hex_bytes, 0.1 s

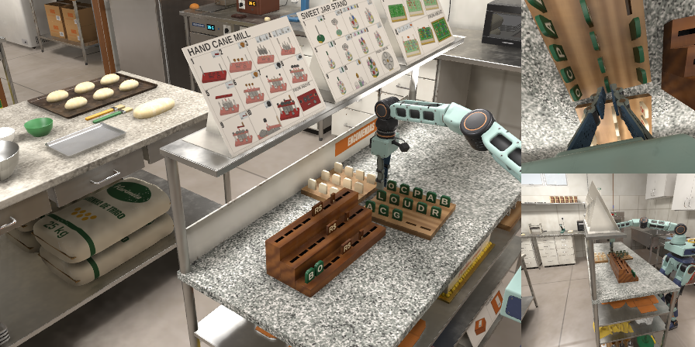R 392 955 1669, 0 100 -1, -61 -1 -80, 15. Base. Camera 1046, -2 48 88, 100 4 0

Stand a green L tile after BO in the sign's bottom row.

7FB800808800800800E47800800800
